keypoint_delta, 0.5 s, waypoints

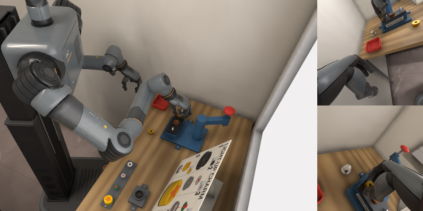R 154 855 795, 0 100 -1, 100 0 -6, 17, tips 18 30 123, 25 63 124, 6 64 124, -13 40 64. L -90 888 994, -10 99 -1, -99 -10 -7, 40, tips 17 -18 123, 26 -75 124, 6 -75 125, -13 -40 67. Base. Camera 932, 5 71 70, 100 -6 0

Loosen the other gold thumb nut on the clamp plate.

R499499497525500482474500523t502524491i499489496m500486494r500500496 L500500500496499500504500500t500500500i500500500r500500499 B500500500
